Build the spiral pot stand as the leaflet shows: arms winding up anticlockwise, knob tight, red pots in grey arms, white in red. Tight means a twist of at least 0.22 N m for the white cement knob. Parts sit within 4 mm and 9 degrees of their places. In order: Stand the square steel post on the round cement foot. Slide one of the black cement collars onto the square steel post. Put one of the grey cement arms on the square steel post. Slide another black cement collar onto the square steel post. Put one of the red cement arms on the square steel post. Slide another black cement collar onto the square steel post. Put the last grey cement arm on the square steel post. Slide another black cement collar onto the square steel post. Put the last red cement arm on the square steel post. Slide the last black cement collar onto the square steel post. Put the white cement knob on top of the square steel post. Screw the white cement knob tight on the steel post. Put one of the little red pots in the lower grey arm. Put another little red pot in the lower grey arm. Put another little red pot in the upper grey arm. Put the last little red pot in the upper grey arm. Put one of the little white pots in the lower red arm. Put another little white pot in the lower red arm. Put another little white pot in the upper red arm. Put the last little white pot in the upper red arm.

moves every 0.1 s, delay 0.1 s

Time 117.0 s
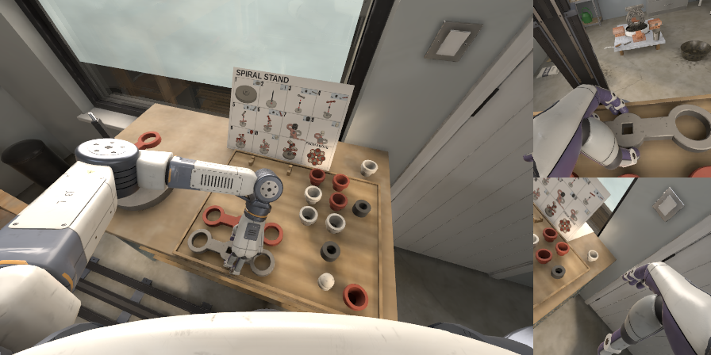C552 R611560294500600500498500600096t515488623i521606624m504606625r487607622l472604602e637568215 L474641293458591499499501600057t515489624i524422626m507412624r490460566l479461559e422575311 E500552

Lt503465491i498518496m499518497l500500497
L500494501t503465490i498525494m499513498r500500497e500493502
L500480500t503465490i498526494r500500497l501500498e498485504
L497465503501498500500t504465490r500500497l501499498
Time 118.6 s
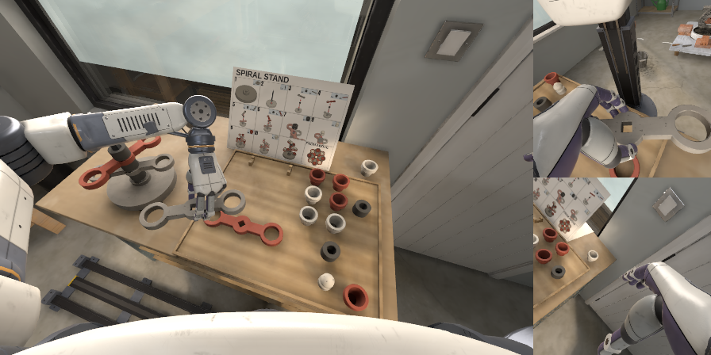C552 R611560294500600500498500600096t515488623i521606624m504606625r487607622l472604602e637568215 L453609312466591476441500581047t514483624i525421626m506422624r490458557l478459552e392556300 E500552

L474478523500479501500
L474479523500479501500
L474478523500479500500e485489487
L473478524500478500500e486489487
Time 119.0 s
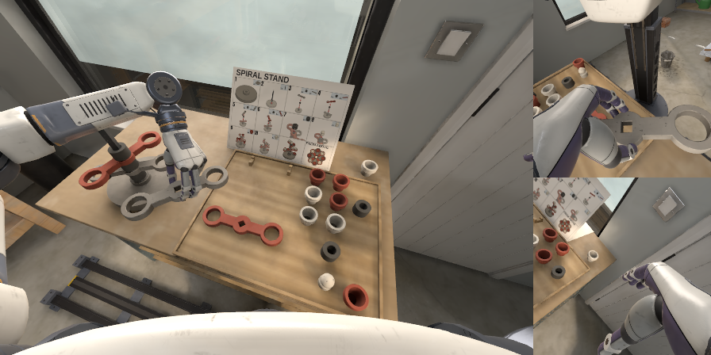C552 R611560294500600500498500600096t515488623i521606624m504606625r487607622l472604602e637568215 L441600321475591466419500559047t514483624i525421626m506422624r490458556l478458551e383552293 E500552

L473478523500479500500e488491488
L472478523500479500500e489492488
L473479522500479500500t507465489r500499500e491493491
L473479523500479500500e492491490
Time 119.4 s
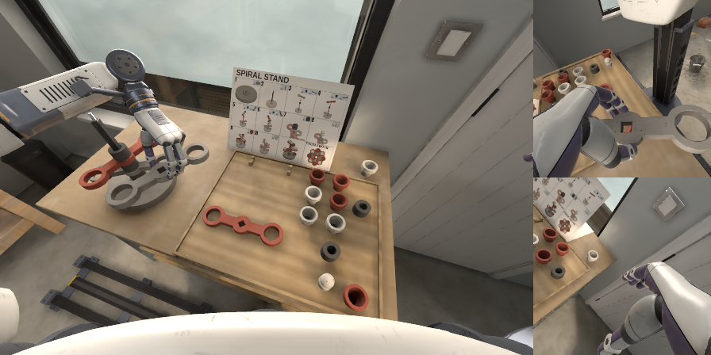C552 R611560294500600500498500600096t515488623i521606624m504606625r487607622l472604602e637568215 L431592330486591461406501534047t514483624i525421626m506422624r490458556l478458551e379549288 E500552

L473478523500479501500
L473478523500479500500
L474478522500479500500
L474479522500479500500
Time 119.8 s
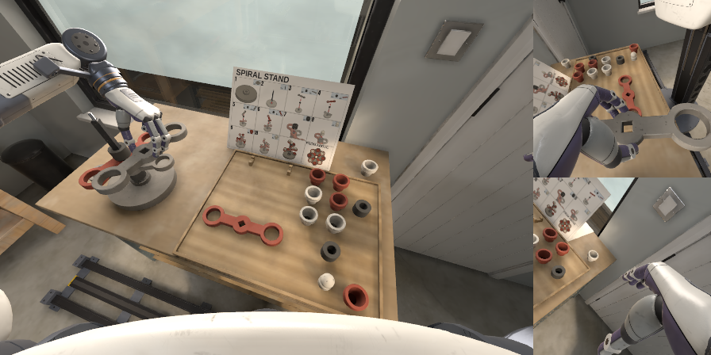C552 R611560294500600500498500600096t515488623i521606624m504606625r487607622l472604602e637567215 L421584338498591458400501507047t516483624i525421626m506422624r490457556l478458551e377546286 E500552

L473478522500479501500
L473478522500479501500
L473478522500479500500
L473478522501479500500
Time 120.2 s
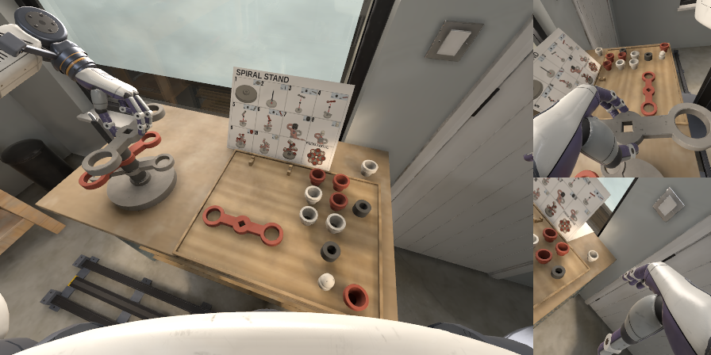C552 R611560294500600500498500600096t515488623i521606624m504606625r487607622l472604602e637568215 L413577345508591458402500482047t516483624i525421626m506422624r490457556l478458551e377544285 E500552

L473478522501479500500
L475479520500480501500e502488499
L478482517500482500500
L484486513500487500500
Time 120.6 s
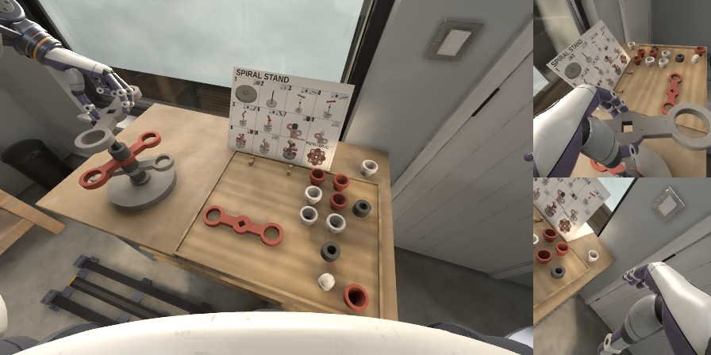C552 R611560294500600500498500600096t515488623i521606624m504606625r487607622l472604602e637568215 L403570354519591462410500456047t516483624i525421626m506422624r490457556l478458551e377541285 E500552

L491492507500493500500
L497496503500497501500t504465489i496527493m500509498
hold
hold
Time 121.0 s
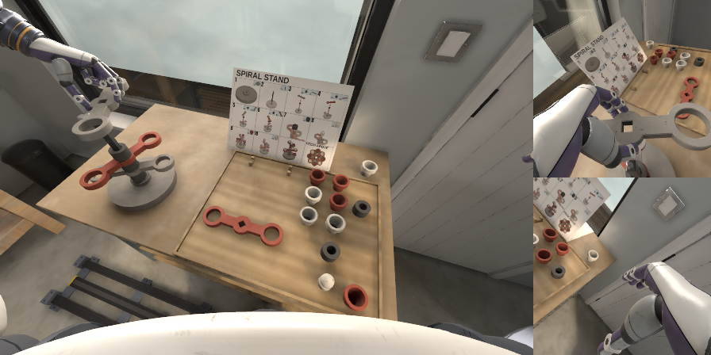C552 R611560294500600500498500600096t515488623i521606624m504606625r487607622l472604602e637568214 L398567357523591465417500445047t516483624i524421626m506422624r490457556l478458551e377539285 E500552

hold
hold
L488499497501500500500
L475501494
L469505492502499500500
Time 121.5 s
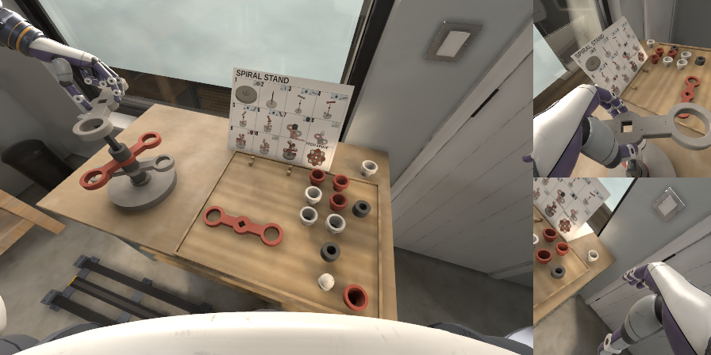C552 R611560294500600500498500600096t515488623i521606624m504606625r487607622l472604602e636568214 L396567357523591466417500445047t515483624i523421626m506422624r490457556l478458551e377540285 E500552

L473510493
L484515496
L494517499
L500517500t503465489m501509498
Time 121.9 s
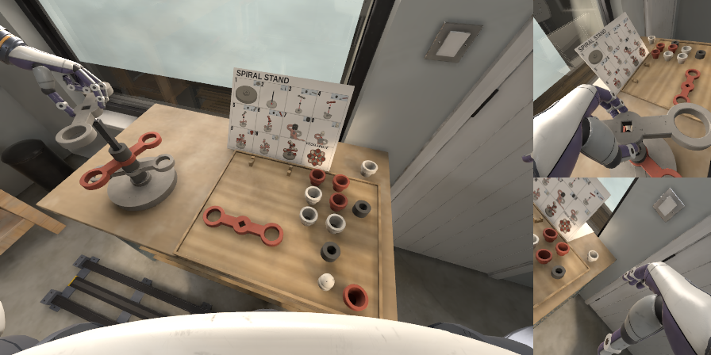C552 R611560294500600500498500600096t515488623i521606624m504606625r487607622l472604602e637568215 L388570355523591467417501444047t515483624i523421626m506422624r490457556l478458551e376541283 E500552

L501515500
L500519500
L500526500e498507497
L500535500
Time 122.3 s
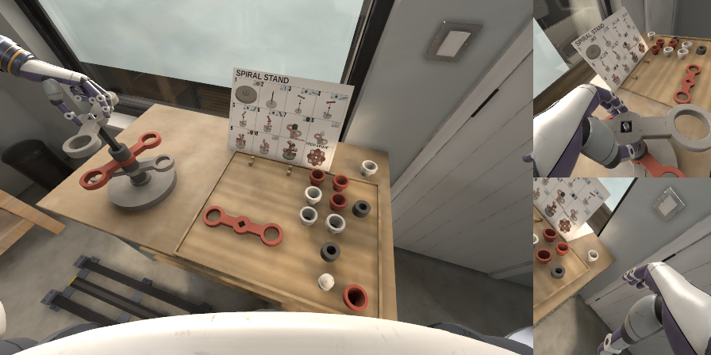C552 R611560294500600500498500600096t515488623i521606624m504606625r487607622l472604602e637568215 L387577355523591467417501444047t514483624i523421626m506422624r490457556l478458551e375544283 E500552

L500540500
L500538500
L500532500
L500523500
